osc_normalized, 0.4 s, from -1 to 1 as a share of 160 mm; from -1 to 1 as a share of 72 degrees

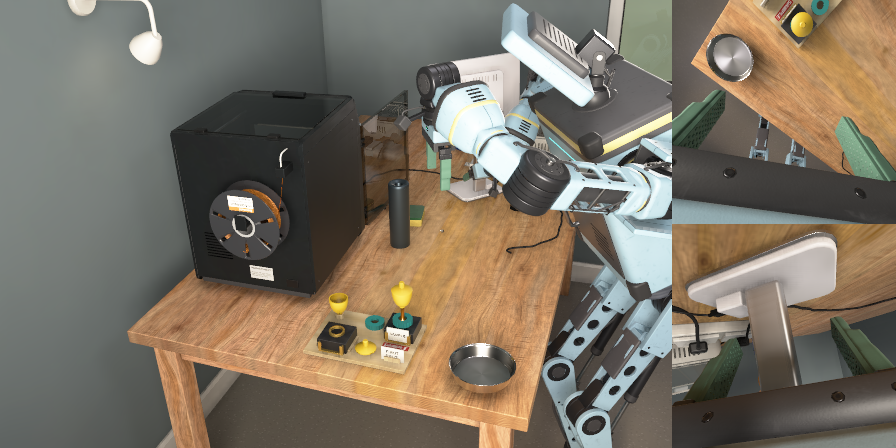R 151 -647 85, 9 -82 -56, 99 11 0, 88. L 480 95 448, 0 0 -100, 0 -100 0, 110. Base. Camera 830 1488 1082, -7 -88 -46, -99 12 -7

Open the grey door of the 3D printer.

[-0.128, -0.063, 0.001, -0.001, 0.000, 0.086, -0.61, 0.000, 0.000, 0.000, 0.000, 0.000, 0.000, -1.00, 0.000, 0.000, 0.000]
